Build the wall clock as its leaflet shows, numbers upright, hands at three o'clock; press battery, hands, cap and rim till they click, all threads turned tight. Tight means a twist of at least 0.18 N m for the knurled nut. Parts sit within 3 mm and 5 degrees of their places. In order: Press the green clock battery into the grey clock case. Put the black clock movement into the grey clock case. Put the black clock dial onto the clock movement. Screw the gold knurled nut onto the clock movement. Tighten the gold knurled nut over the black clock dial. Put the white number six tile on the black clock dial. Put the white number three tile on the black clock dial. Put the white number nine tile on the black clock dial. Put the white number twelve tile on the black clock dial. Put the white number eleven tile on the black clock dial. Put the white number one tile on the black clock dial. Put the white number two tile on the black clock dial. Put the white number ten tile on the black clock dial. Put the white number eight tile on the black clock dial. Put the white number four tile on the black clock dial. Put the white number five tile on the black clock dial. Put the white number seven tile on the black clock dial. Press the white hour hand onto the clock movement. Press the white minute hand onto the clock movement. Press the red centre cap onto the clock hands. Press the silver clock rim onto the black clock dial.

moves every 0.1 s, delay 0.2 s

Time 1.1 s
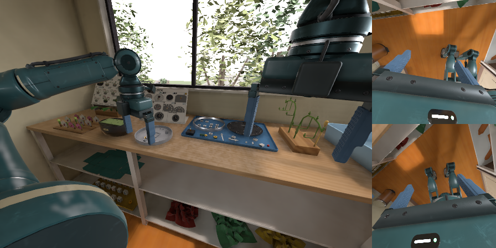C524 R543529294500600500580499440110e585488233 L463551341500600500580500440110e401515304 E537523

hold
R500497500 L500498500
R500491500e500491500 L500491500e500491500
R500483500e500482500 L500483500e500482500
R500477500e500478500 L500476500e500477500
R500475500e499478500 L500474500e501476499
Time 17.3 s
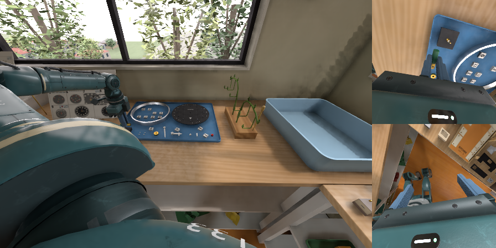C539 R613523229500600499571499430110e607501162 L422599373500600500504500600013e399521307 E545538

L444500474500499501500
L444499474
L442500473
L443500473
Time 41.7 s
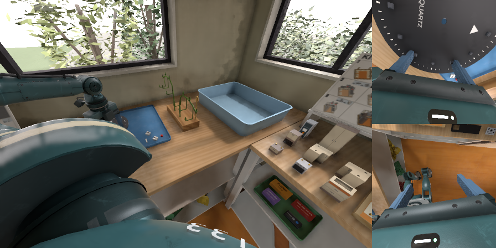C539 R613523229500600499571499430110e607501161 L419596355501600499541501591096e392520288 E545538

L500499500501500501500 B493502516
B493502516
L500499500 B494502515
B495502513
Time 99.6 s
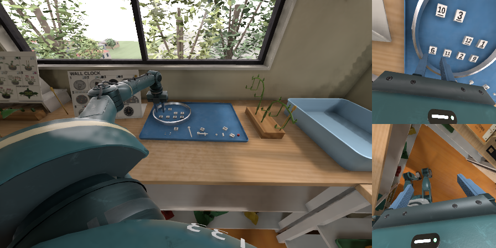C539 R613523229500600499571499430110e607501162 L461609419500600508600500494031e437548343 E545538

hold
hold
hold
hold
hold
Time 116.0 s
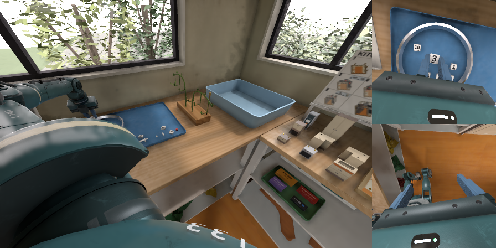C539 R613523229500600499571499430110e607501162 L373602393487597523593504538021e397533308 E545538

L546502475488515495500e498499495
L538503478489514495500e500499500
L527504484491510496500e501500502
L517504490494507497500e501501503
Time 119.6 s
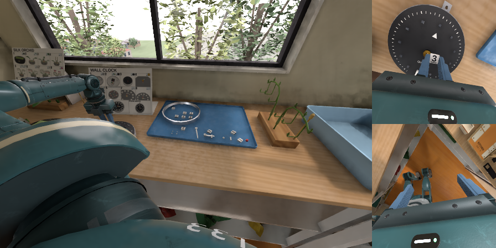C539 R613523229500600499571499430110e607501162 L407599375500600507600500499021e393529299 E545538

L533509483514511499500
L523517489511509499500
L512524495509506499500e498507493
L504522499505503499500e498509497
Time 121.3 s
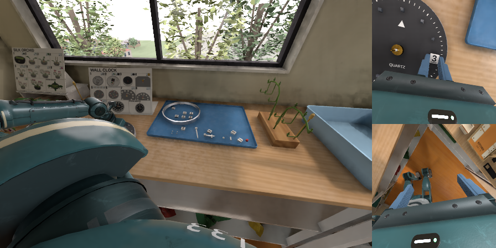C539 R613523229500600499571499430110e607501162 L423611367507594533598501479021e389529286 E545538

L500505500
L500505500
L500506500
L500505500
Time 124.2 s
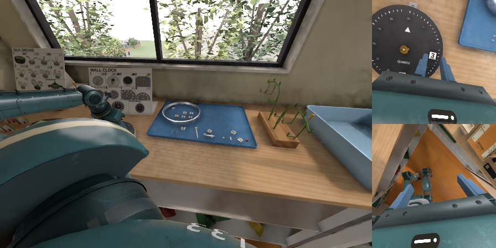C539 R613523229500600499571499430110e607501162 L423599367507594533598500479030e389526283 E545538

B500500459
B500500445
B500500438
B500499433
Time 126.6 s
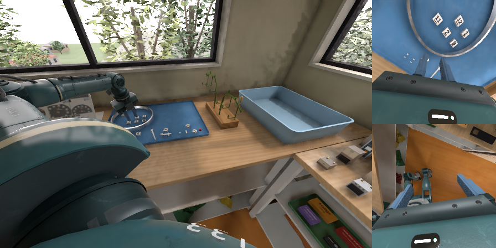C539 R613523229500600499571499430110e607501162 L430600392502599514560488579030e401534315 E545538

L508519528494461500500
L505525517496468501500
L501525507498482501500
L499519502
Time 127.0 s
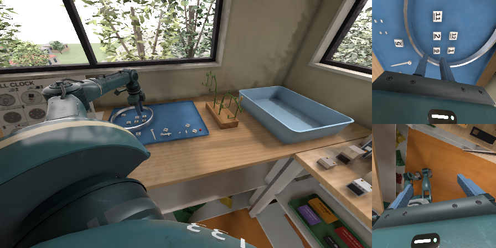C539 R613523229500600499571499430110e607501161 L435604408500600502497498600030e418543333 E545538

L499510501
hold
hold
hold
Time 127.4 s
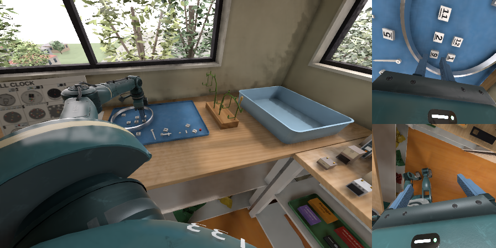C539 R613523229500600499571499430110e607501162 L436613410499600499481500598030e423546336 E545538

L500500500
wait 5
L499505500500499500500
L499511500
L500514500
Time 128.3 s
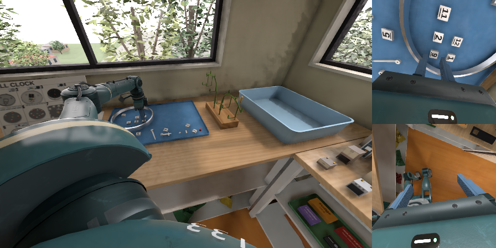C539 R613523229500600499571499430110e607501162 L436613410499600500481500598030e423546336 E545538

L500513500
L500510500
L500507500
L500504500
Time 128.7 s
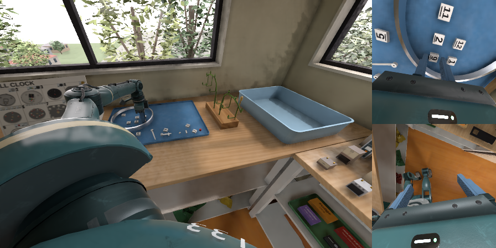C539 R613523229500600499571499430110e607501162 L435618410499600500481500598030e424547337 E545538

hold
hold
L500500500499500500480
hold
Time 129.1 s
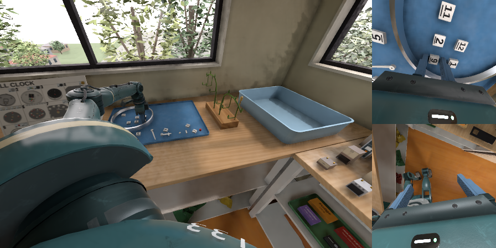C539 R613523229500600499571499430110e607501162 L435620410499600500481500598030e424548337 E545538

L500500500500500500500
hold
hold
hold
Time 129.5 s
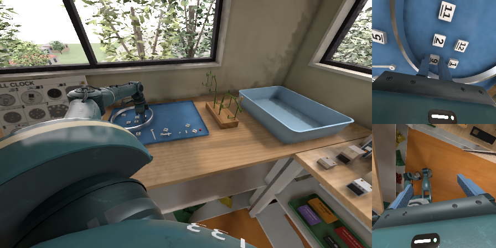C539 R613523229500600499571499430110e607501162 L435620410499600499481500598022e425548337 E545538

L500487500
L499473499
L492461492
L483456482
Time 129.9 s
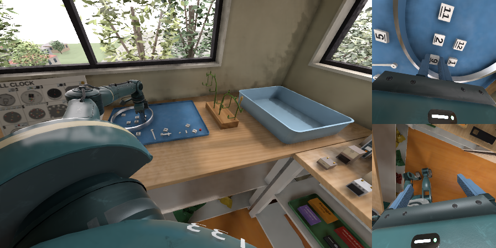C539 R613523229500600499571499430110e607501161 L435616410499600500481500598021e424547337 E545538

L470465470500500500500
L461478460e458478461
L456490455499501500500e461481456
L455497454e467483456
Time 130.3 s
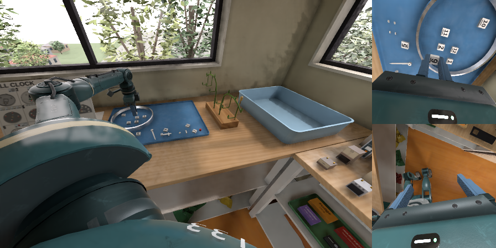C539 R613523229500600499571499430110e607501162 L426601400499600500480500598021e413540329 E545538

L453500455e472483454
L452500456e477485455
L452500458
L451500459500501500500
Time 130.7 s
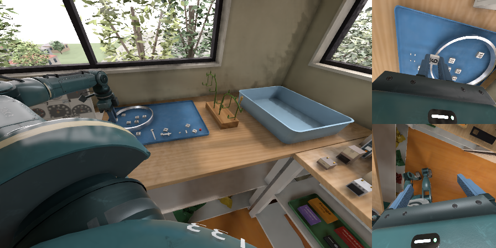C539 R613523229500600499571499430110e607501162 L406599381499600500481500598021e398532309 E545538

L450499460
L450499461
L449500461
L449500462
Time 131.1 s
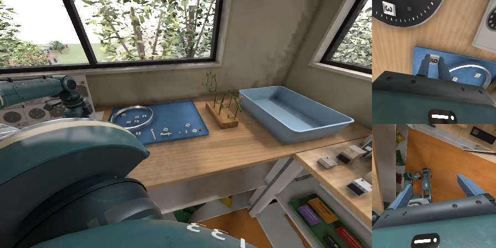C539 R613523229500600499571499430110e607501162 L384599363500600500482500598021e391527291 E545538

L448500461499501500500e496505474
L449499462
L448500462
L448500462500500501500
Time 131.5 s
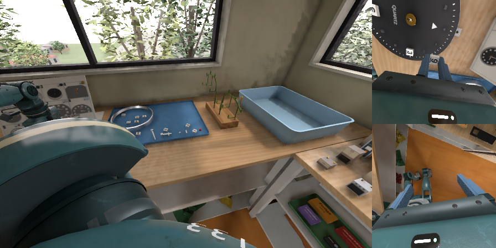C539 R613523229500600499571499430110e607501162 L362599346500600499483501599021e389527278 E545538

L449503463
L451508465
L461518472
L473525480
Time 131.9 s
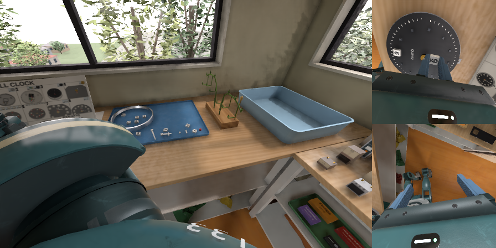C539 R613523229500600499571499430110e607501162 L340600329501600499483501599021e388531273 E545538

L486524491500501501500
L496518498
L499510500
hold
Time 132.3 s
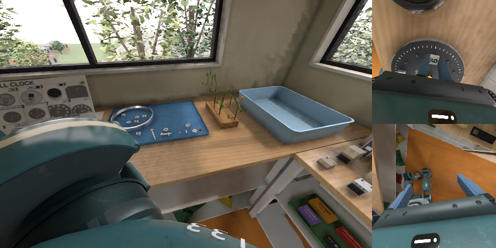C539 R613523229500600499571499430110e607501162 L330609322500600499484501599021e387539275 E545538

hold
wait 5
L501501501
L501503501
L501505500
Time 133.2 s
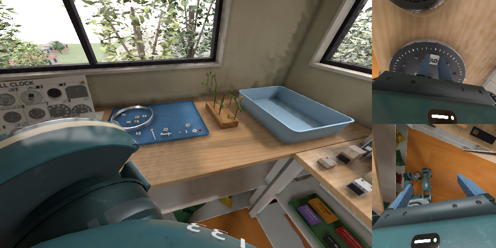C539 R613523229500600499571499430110e607501162 L330611322500600499484501599021e387540275 E545538

L500506500
L500506500
L500506500
L500506500
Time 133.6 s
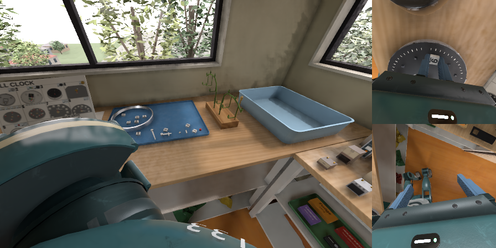C539 R613523229500600499571499430110e607501162 L331613322500600499484501599021e387541275 E545538

L500505500
L500500500
hold
hold
hold
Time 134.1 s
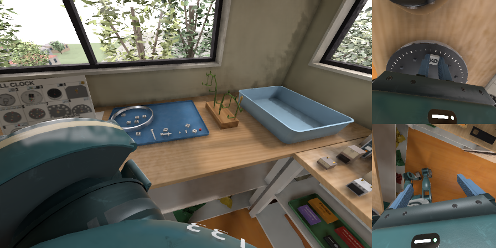C539 R613523229500600499571499430110e607501162 L331614322500600499484501599021e387542276 E545538

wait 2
L500500500500500500510
L500500499499500499509
hold
L500500501500500500500
hold
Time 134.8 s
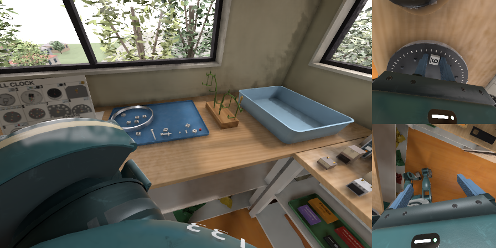C539 R613523229500600499571499430110e607501162 L331614322501600498484502599030e387542276 E545538

hold
L500498500
L500488500
L503477502500501500500
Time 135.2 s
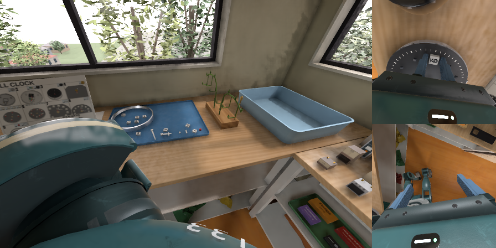C539 R613523229500600499571499430110e607501162 L331614322500600498484502599030e387542276 E545538

L516470510501505500500
L531469520501510500500
L543478528502514501500
L550489533502516501500
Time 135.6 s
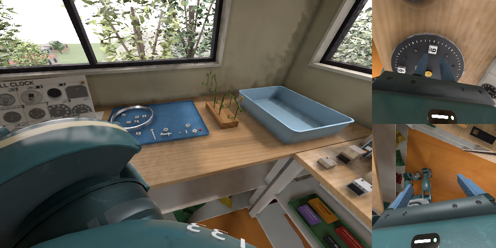C539 R613523229500600499571499430110e607501162 L335604325500600499489501599030e387537273 E545538

L552496535502518500500
L552499535502519500500
L552501535502520501500
L552501535502521501500
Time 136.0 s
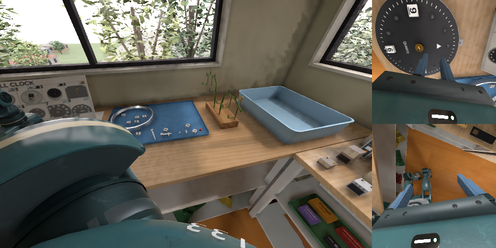C539 R613523229500600499571499430110e607501162 L356600339499600502514498599030e388530270 E545538

L551501536503522501500
L551500538503522502500
L549500539502522502500
L548500541502522502500
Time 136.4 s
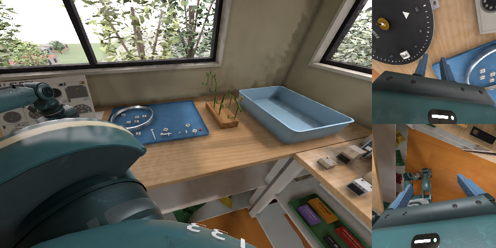C539 R613523229500600499571499430110e607501162 L379600355498600507545495589030e388530276 E545538

L546501544503522502500
L542501546503522503500
L538500548502521503500
L535500552502521503500
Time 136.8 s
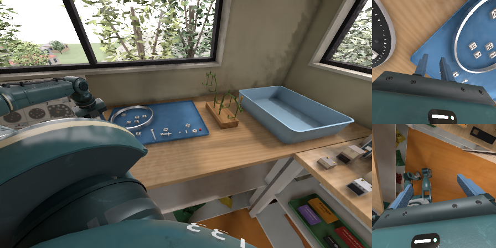C539 R613523229500600499571499430110e607501162 L399600373497599511572495570030e391530291 E545538

L530501555502520503500
L524502556502519503500
L522506558503518504500
L520512555503516504500
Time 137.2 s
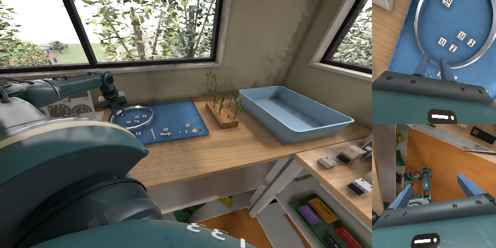C539 R613523229500600499571499430110e607501162 L413600396496599514590497544030e399534312 E545538

L514520542502513503500
L508526527502511502500
L503525514502506502500
L499518504501502501500
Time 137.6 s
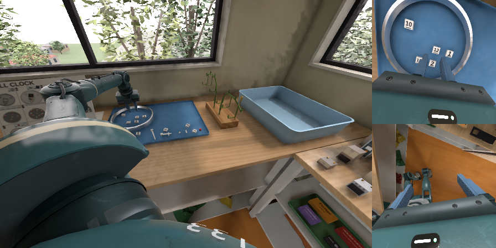C539 R613523229500600499571499430110e607501162 L421606417496598517597500522030e416541331 E545538

L498509501
L499503500
hold
hold
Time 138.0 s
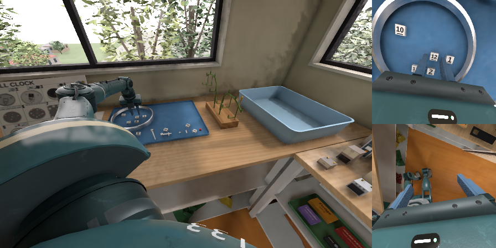C539 R613523229500600499571499430110e607501162 L421613419495598518598501518030e421544335 E545538

hold
L501504499500499500500
L502509499500498500500
L502512499
L501512500
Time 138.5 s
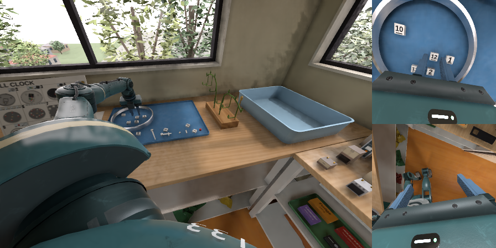C539 R613523229500600499571499430110e607501162 L422614419495598518598501519030e420544335 E545538

L500510500
L500506500
hold
hold
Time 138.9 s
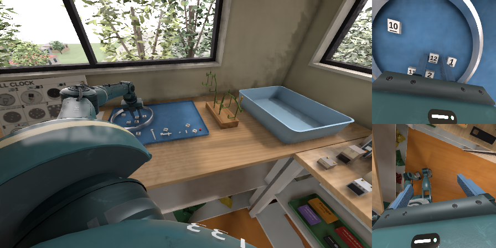C539 R613523229500600499571499430110e607501162 L422618419495598518598501520030e422546335 E545538

L500500500500500500479
hold
hold
hold
hold
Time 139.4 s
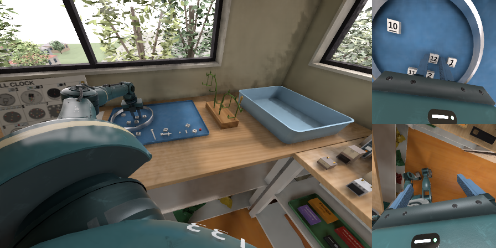C539 R613523229500600499571499430110e607501162 L422619419495598518598501520022e422546335 E545538

hold
L500488500
L499475498
L494462489
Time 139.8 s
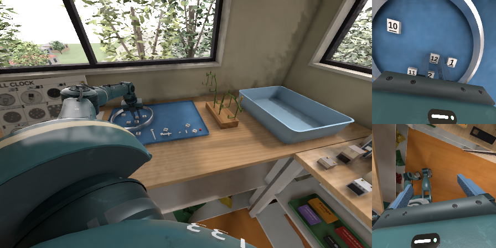C539 R613523229500600499571499430110e607501162 L422618419495598518598501520021e422546335 E545538

L490457477
L482465462500501500500
L477479451e458484455
L474490445499501500500e461488448
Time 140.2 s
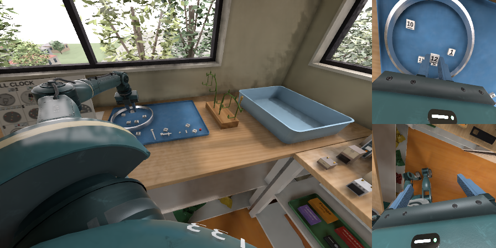C539 R613523229500600499571499430110e607501162 L419602412495598519598501520021e413540329 E545538

L473497443
L470500444
L466501447
L460500450499501500500
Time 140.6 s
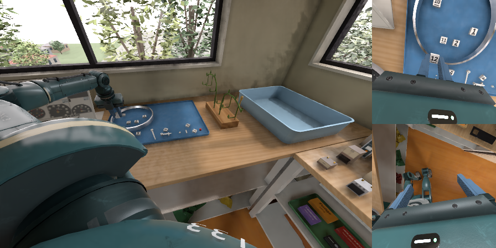C539 R613523229500600499571499430110e607501162 L407598389495598519598502519021e397534308 E545538

L456500455e488498452
L450500460e492500460
L448500466e495502468
L445500471499501500500
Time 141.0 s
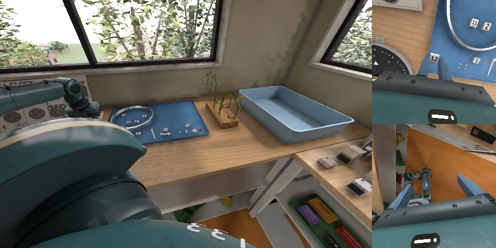C539 R613523229500600499571499430110e607501162 L390599368496598518598501518021e389530286 E545538

L442501474
L442504476
L445508477
L457516482
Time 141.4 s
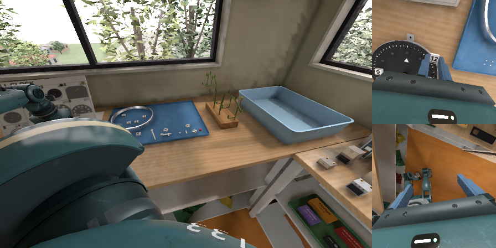C539 R613523229500600499571499430110e607501162 L365600355497598517599500517021e388532274 E545538

L470523488
L485522495
L495518499
L500510500
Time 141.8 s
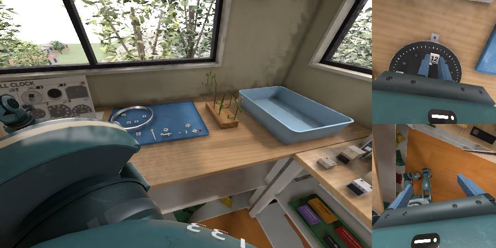C539 R613523229500600499571499430110e607501162 L349607348497598517599500517021e387538273 E545538

L500503500
hold
hold
hold
hold
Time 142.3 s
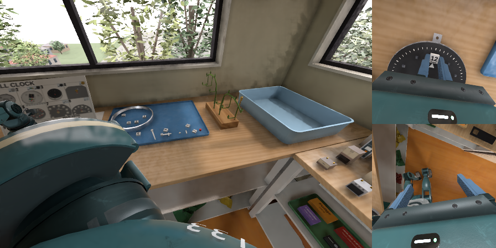C539 R613523229500600499571499430110e607501162 L349611348496598517599501517021e387540274 E545538

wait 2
L501501500501501499500
L501503500
L500504500500500500500
L500505501
L500506501
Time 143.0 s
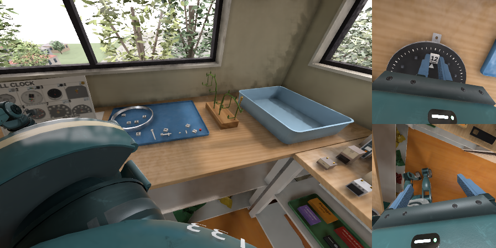C539 R613523229500600499571499430110e607501162 L349612348497598518599500516021e387541274 E545538

L500506500
L500500500
hold
hold
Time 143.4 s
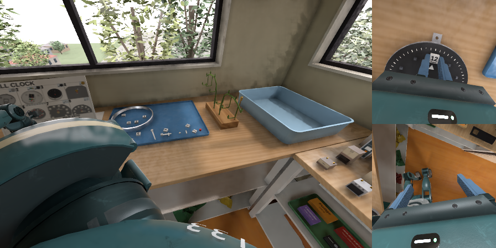C539 R613523229500600499571499430110e607501162 L349614348497598518599500516021e387542275 E545538

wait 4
L500501500
hold
L499501501
hold
hold
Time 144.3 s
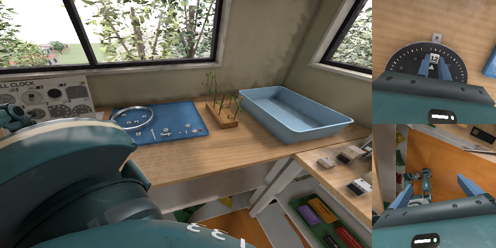C539 R613523229500600499571499430110e607501162 L349613348497598518599500516021e387542274 E545538

hold
L500501501
L500504501
L500506501
L500505501
L500500500
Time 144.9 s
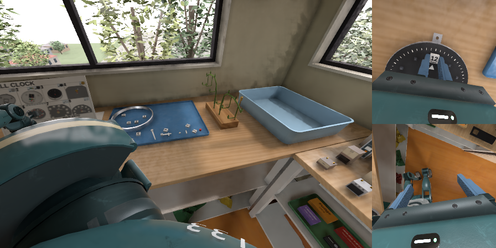C539 R613523229500600499571499430110e607501162 L349614348497598517599500516021e387542275 E545538

hold
hold
hold
hold
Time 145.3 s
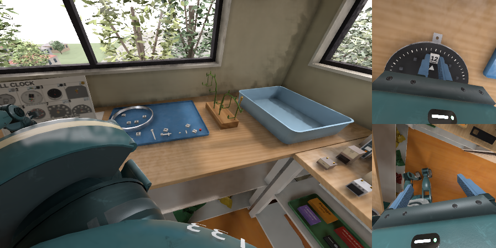C539 R613523229500600499571499430110e607501161 L349614348497598517599500516021e387542275 E545538

hold
L500500501500500500510
L500500501500500500509
hold
hold
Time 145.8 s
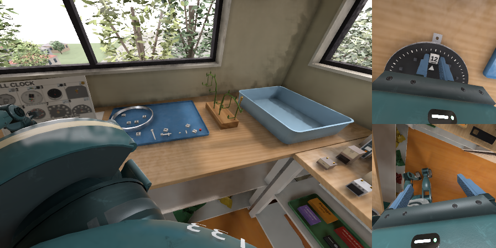C539 R613523229500600499571499430110e607501162 L349614348497598518599500516030e387542275 E545538

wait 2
L501489500
L504477501
L518470505499500500500
L534471510498500500500
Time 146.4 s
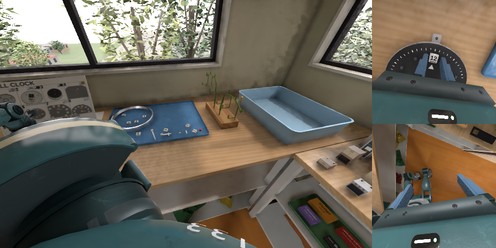C539 R613523229500600499571499430110e607501161 L349611348497598518599500516030e387541274 E545538

L548480514497500499500
L555490516497500499500
L558497519497500499500
L557500522496500499500
